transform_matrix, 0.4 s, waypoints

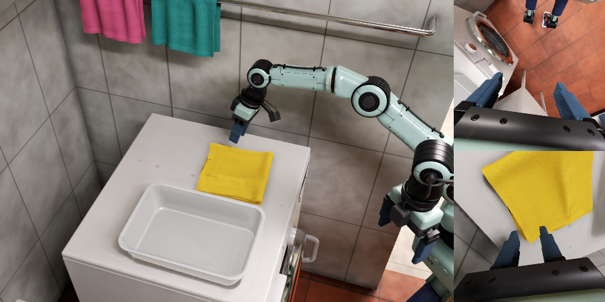R 346 -662 88, 27 -7 -96, 79 58 18, 38. L 292 -54 279, 0 0 -100, 0 100 0, 94. Camera 906 341 1159, -33 -63 -71, -89 46 1
right matrix: -0.548 0.791 0.273 0.346 0.809 0.584 -0.066 -0.662 -0.212 0.185 -0.960 0.088; gripper: 0.038
left matrix: -1.000 0.000 0.002 0.292 0.000 1.000 -0.001 -0.054 -0.002 -0.001 -1.000 0.279; gripper: 0.094

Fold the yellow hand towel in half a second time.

right matrix: -0.734 0.640 0.227 0.327 0.650 0.759 -0.039 -0.665 -0.197 0.118 -0.973 0.086
left matrix: -1.000 0.000 0.002 0.292 0.000 1.000 0.000 -0.054 -0.002 0.000 -1.000 0.279
